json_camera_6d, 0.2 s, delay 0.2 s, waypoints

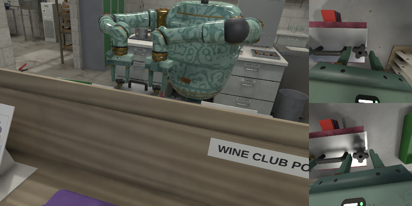R -159 -108 1072, -7 91 42, -98 -14 13, 53. L 11 -77 1032, -8 90 43, 87 27 -41, 53. Base. Camera 527, 7 -90 -42
{"right": {"position": [-0.159, -0.108, 1.072], "rotation": [-0.175, 0.401, -0.899, -0.982, -0.138, 0.129], "gripper": 0.053}, "left": {"position": [0.011, -0.077, 1.032], "rotation": [0.484, -0.342, 0.805, 0.872, 0.269, -0.410], "gripper": 0.053}, "base": [0.000, 0.000, 0.000]}

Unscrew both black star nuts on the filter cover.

{"right": {"position": [-0.160, -0.108, 1.072], "rotation": [-0.628, 0.285, -0.724, -0.774, -0.318, 0.547], "gripper": 0.053}, "left": {"position": [0.010, -0.077, 1.032], "rotation": [0.846, -0.165, 0.507, 0.527, 0.397, -0.751], "gripper": 0.053}, "base": [0.001, 0.000, 0.000]}
